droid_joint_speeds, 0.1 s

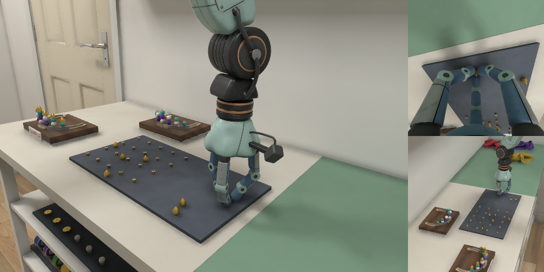R joints 19 39 107 6 27 -162, 439 -163 22, 1 0 -100, -74 68 -1, 7, tips 0 -11 146, 11 6 146, -10 6 146. Torso joints 286. Base. Camera 57 -415 303, 72 60 -35, 65 -76 4

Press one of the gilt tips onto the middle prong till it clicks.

[0.00, 0.00, 0.00, 0.00, 0.00, 0.00, 1.00, 0.000, 0.000, 0.000, 0.000, 0.000, 0.000, 0.000, 0.000, 0.000, 0.000, 0.000, 0.000, 0.00]
